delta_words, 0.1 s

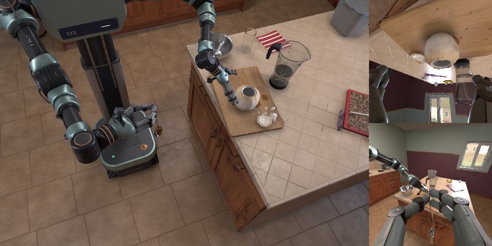R -81 741 499, 73 14 66, 68 -12 -72, 0, tips 0 -10 145, 12 6 146, -12 5 146. L 286 1048 841, 70 71 -8, 12 -1 99, 126, tips 0 89 137, 12 -88 138, -12 -88 138. Camera 1234, 3 85 52, 100 -3 0

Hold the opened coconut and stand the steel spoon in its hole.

R away 1 tipaway 0t500514494i500489495m500489495 L right 30 away 25 tipnear 1 ccw 4 tipright 5t500500500i500500500m500500500
